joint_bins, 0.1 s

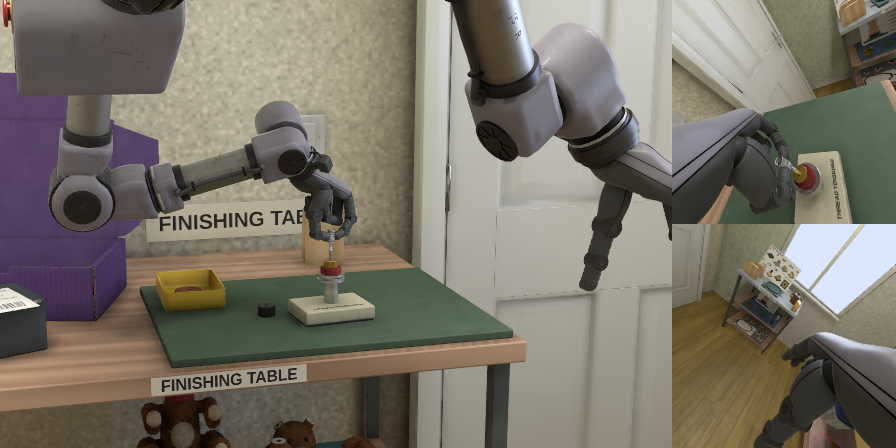R joints -45 118 120 16 -27 104, 487 -386 271, 0 0 -100, 100 0 0, 96, tips 15 -12 123, 26 105 124, 5 106 125, -16 106 122, -40 102 103. L joints -13 18 120 -8 -78 43, 396 394 143, 1 1 -100, -82 -57 -2, 2, tips 15 -32 108, 22 -54 110, 5 -45 64, -12 -42 58, -28 -40 52. Torso joints 787. Base. Camera -78 -1260 524, 27 94 -20, 96 -28 0

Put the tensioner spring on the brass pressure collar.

128 128 128 128 128 127 255 128 128 128 128 128 128 128 128 128 128 128 128 128 128 128 128 127 127 127 130 128 0 128 128 128 128 128 128 128 128 128 128 128 128 128 128 128 128 128 128 128
